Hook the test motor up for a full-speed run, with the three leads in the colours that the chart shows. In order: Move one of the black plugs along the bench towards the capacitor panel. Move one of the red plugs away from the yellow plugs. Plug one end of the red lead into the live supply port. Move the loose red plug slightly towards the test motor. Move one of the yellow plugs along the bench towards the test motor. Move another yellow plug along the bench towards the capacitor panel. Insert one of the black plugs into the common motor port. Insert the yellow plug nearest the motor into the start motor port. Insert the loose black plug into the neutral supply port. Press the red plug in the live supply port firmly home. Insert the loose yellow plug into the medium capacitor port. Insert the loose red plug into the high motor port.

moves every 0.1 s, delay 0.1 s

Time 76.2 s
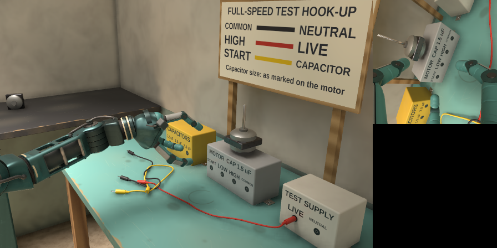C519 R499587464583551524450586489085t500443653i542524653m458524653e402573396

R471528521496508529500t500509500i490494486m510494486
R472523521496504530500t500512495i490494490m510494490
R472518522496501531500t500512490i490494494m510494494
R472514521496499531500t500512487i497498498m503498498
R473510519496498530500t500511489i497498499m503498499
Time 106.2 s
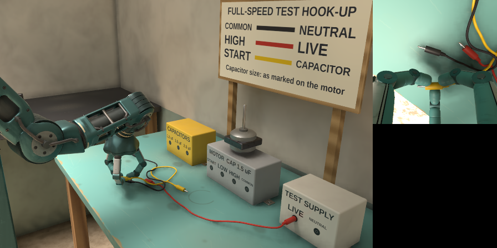C519 R455616473500600499579500439015t500485635i513508635m486508636e423562415

R498495534501519500500
R500499532501519500500
R501502531501520500500
R501504531501520500500
R500508530501520499500
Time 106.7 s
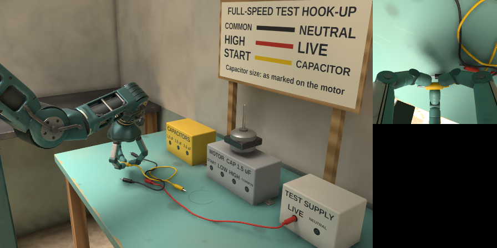C519 R454614490499600499554500416015t500485635i513508635m486508636e424557424

R499511530501519499500
R497515526502516499500
R495517522503513498500m506496496
R494518516502509498500
R494515511502506499500
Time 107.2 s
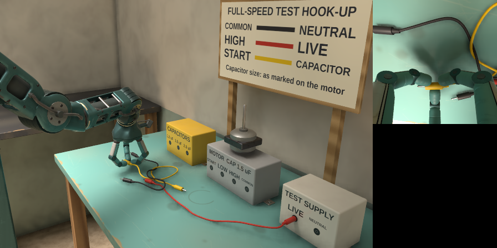C519 R453620504500600501525501403014t500485635i513508635m486508636e423552431

R496509506501503499500
R499504502t500501499i497498498m505497497
Rt500501500i499499499m502499499
Rt500499500i501500500m499500500
Rt500498500i501501500m499501500
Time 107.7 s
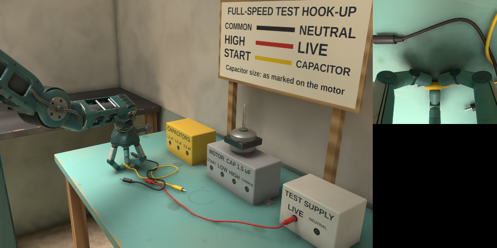C519 R451624508501600502520502402015t500485635i513508635m486508636e422550434

Rt500497500i502501500m499501500
Rt500497500i502501500m498501500
Rt500494500i505503500m495503499
Rt500494501i505503501m495503500
hold
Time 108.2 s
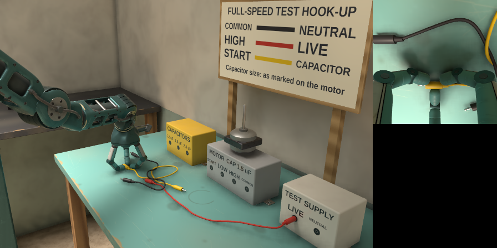C519 R451624507501600502520502402022t500481635i516509636m483510636e422550434

hold
Ri502501500
R499499500t500499500
R499497500
R500492500
R500486500
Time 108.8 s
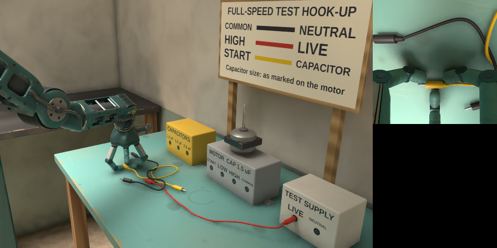C519 R451624507501600502520502402032t500476636i521512636m479512636e421551433

R500479500
R500475499
R500473499
R500475500
R500484500
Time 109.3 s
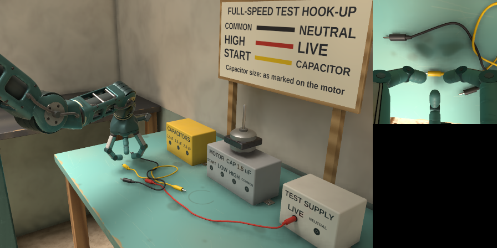C519 R451613507502600503520502402032t500476636i521512636m479512636e421553432

R500494500
hold
hold
Rt500498503i502501503m498501503
Rt500485511i513507511m487507511
Rt500466517i531518517m468518517
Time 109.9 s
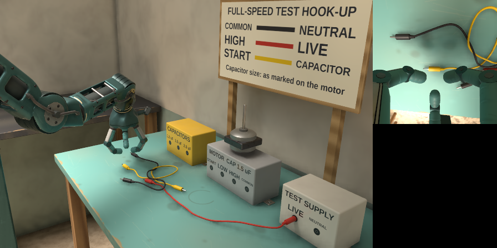C519 R451609507501600502520502402033t500475637i522512637m479512637e421553432

Rt500449513i544526513m455526513
Rt500456505i539523505m460523505
Rt500473499
Rt500489498i510506498
hold
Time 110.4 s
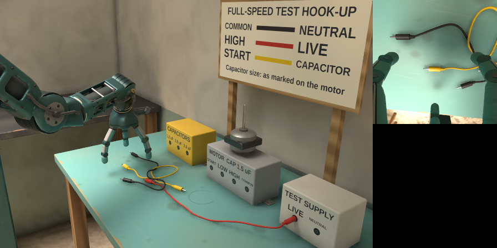C519 R451609507501600502520502402145t500419653i570540653m430541653e421553432

hold
R500485500t500511500i495497500m505497500
R500473500t500515500i490494500m510494500
R500477500t500512500i490494500m510494500
Rt500507500i491495500m509495500
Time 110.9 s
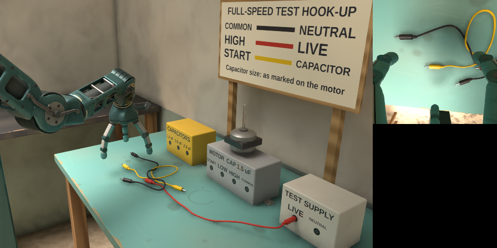C519 R451604507502600503520502402138t500425653i568539653m432539653e421552432

Rt500504500i491495500m509495500
Rt500504500i490494500m509495500
Rt500505500i491495500m509495500
Rt500507500i490494500m509495500
Rt500507500i490494500m509495500
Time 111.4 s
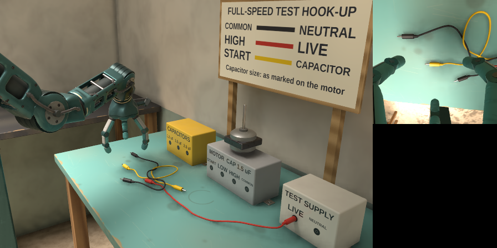C519 R451602507501600502520502402109t500434653i553531653m446531653e421552432

Rt500508500i490494500m510494500
Rt500508500i490494500m510494500 B503500500
Rt500508500i490494500m510494500 B513500500
Rt500508500i489494500m510494500 B527500500
Rt500509500i489494500m511494500 B542500500
